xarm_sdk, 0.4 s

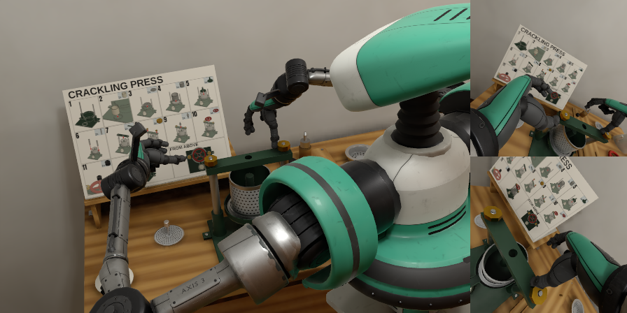R 539 -54 259, 0 0 -100, 98 18 0, 83, tips 25 -2 124, 23 96 126, 7 96 126, -10 40 66, -21 39 60. L 528 211 322, 15 -89 -42, -99 -17 0, 53, tips 14 -13 125, 23 -80 126, 6 -81 126, -10 -40 66, -21 -39 60. Base. Camera -428 589 977, 72 -41 -56, -54 -84 -7
right.set_servo_cartesian([539.1, -54.0, 258.5, 180.0, -0.2, 100.3])
right.set_gripper_position(739)
right.move_thumb(25.4, -2.1, 124.4)
right.move_index(23.3, 96.2, 125.9)
right.move_middle(6.5, 96.5, 125.6)
right.move_ring(-10.3, 40.5, 65.8)
right.move_little(-21.2, 38.9, 59.7)
left.set_servo_cartesian([528.0, 211.2, 322.1, -180.0, -65.0, -80.4])
left.set_gripper_position(465)
left.move_thumb(14.4, -12.8, 124.6)
left.move_index(23.5, -80.2, 125.9)
left.move_middle(6.4, -80.6, 125.7)
left.move_ring(-9.8, -40.4, 66.2)
left.move_little(-21.0, -38.7, 59.7)
base.move(0.0, 0.0, 0.0)

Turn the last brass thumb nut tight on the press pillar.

right.set_servo_cartesian([527.8, -78.4, 257.9, 179.9, 0.0, 100.6])
right.set_gripper_position(747)
right.move_thumb(5.3, -3.5, 123.1)
right.move_middle(6.5, 96.7, 125.6)
right.move_ring(-10.4, 40.4, 65.3)
right.move_little(-21.5, 38.8, 59.9)
left.set_servo_cartesian([528.1, 209.4, 321.9, -180.0, -64.9, -80.3])
left.set_gripper_position(469)
left.move_thumb(14.5, -12.9, 124.6)
left.move_index(23.5, -80.4, 125.9)
left.move_ring(-9.9, -40.6, 65.8)
left.move_little(-20.7, -38.6, 59.7)
base.move(0.4, -0.3, -0.1)
